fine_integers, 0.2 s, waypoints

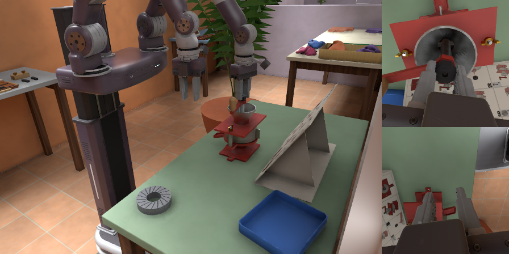R 396 -110 306, 1 0 -100, -100 -4 -1, 32. L 504 110 246, 0 0 -100, 45 89 0, 28. Base. Camera 804 -874 622, -43 79 -44, 89 46 -4
39644,-10955,30613,-22623,21731,-40,3203,50415,11004,24600,-7220,-30552,42,2838,0,0,0

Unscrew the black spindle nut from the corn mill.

39557,-10974,30644,-22621,21729,-44,3203,50246,10987,24603,-7282,-30522,42,4238,36,-72,-6
